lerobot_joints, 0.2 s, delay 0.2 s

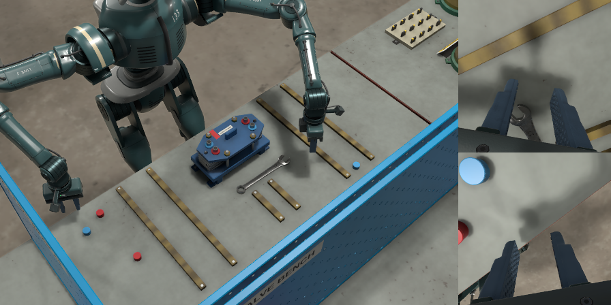R joints 63 104 -97 117 -100 58 43, 246 -487 852, 0 0 -100, -45 -89 0, 35. L joints 96 32 -119 68 102 -65 86, 585 244 907, 7 1 -100, 79 -62 5, 36. Torso joints 426. Base. Camera 1289 -699 2364, -47 39 -80, 64 77 0
{"right_j1.pos": 63.2, "right_j2.pos": 104.1, "right_j3.pos": -97.3, "right_j4.pos": 117.1, "right_j5.pos": -100.4, "right_j6.pos": 57.6, "right_j7.pos": 42.7, "right_grip.pos": 32, "left_j1.pos": 96.0, "left_j2.pos": 31.6, "left_j3.pos": -118.9, "left_j4.pos": 68.2, "left_j5.pos": 102.2, "left_j6.pos": -65.3, "left_j7.pos": 85.5, "left_grip.pos": 33, "t1.pos": 426.3, "forward.pos": 0.0, "left.pos": 0.0, "turn_left.pos": 0.0}

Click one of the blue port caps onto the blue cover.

{"right_j1.pos": 63.3, "right_j2.pos": 104.2, "right_j3.pos": -97.2, "right_j4.pos": 117.2, "right_j5.pos": -100.4, "right_j6.pos": 57.8, "right_j7.pos": 42.6, "right_grip.pos": 32, "left_j1.pos": 95.1, "left_j2.pos": 35.7, "left_j3.pos": -116.8, "left_j4.pos": 63.0, "left_j5.pos": 100.7, "left_j6.pos": -65.8, "left_j7.pos": 59.0, "left_grip.pos": 33, "t1.pos": 425.8, "forward.pos": 0.0, "left.pos": -0.2, "turn_left.pos": 0.0}
